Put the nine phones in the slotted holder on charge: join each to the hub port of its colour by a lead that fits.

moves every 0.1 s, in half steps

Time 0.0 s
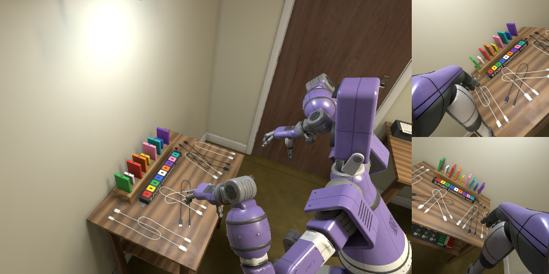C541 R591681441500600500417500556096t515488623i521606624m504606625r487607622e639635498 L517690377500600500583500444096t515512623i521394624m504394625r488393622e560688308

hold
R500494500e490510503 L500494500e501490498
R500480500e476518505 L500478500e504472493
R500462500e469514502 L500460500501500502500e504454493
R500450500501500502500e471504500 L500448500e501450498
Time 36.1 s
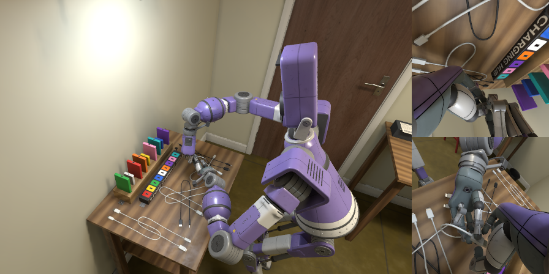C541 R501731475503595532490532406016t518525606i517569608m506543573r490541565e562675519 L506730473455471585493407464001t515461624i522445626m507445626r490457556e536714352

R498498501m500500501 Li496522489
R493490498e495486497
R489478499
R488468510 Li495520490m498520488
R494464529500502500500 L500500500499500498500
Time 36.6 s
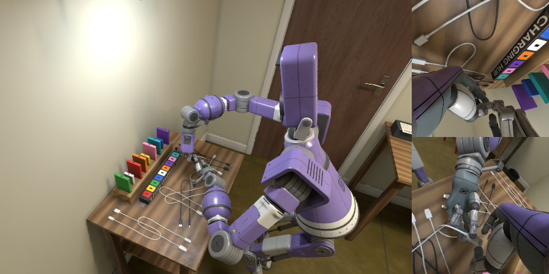C541 R500727475503595532490532406016t518525606i517569608m506543574r490540566e561672518 L506730473455471585493407464001t515461624i524445626m507444626r490457556e536715352

R507458556498506501500 L495500505504496491500
R522460577495512504500 L493502512509492481500t505463479i497522489
R548482588487522506500 L489502520516486467500
R570508593481532507500e610514589 L486502525519482457500
R582524591479536508500e628516585 L481500530522480452500
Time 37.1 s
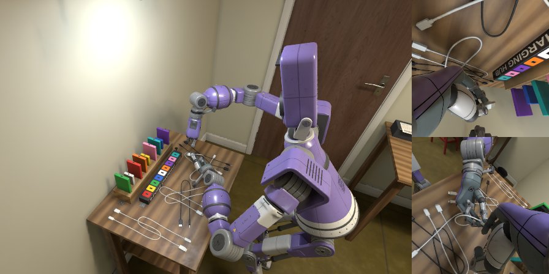C541 R508722494504597524475524406016t518525606i517569608m506543574r490540566e577671533 L503730476442474577477414454001t515461624i524445626m505445625r490457556e538718356

R584528591480538510500 L480502531523478450500
R583528589480538510500 L480500531525476447500e531536550
R583528587481538507500 L480502531525478447500e533536551
R583526587481536507500 L478500533526478445500e530532554
R574524579481532507500 L480500531524478445500
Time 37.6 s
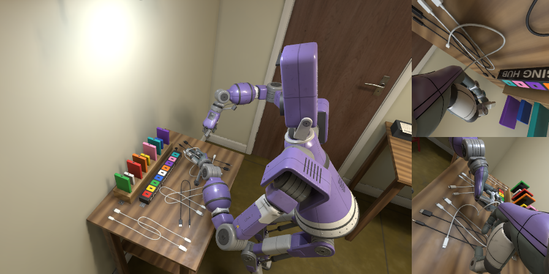C541 R527728513501600508446507416016t518525606i517569608m506543574r490540566e611674547 L497731483422489562456439434001t515461624i524445626m505445625r490457556e544727369

R560520564485528506500 L478498531524476445500
R542514544489520505500 L477498529523476448500
R524508525494510502500 L475498530525478447500
L475498530525478447500
L475502530524478452500
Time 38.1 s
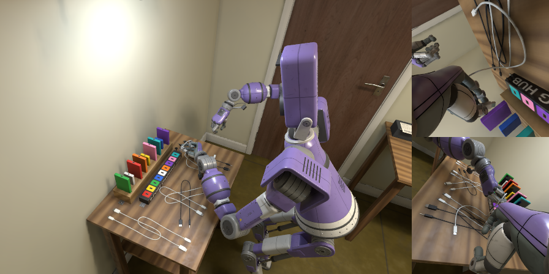C541 R538732525498600498432497427016t518525606i517569608m506543574r490540566e626672547 L490732491413521544452483414001t515461624i524445626m505445625r490457556e550731384

L477510527519482457500e504498545
L475528522513488471500e491492527
L473540516506492486500
L476550511503496495500
L481542507
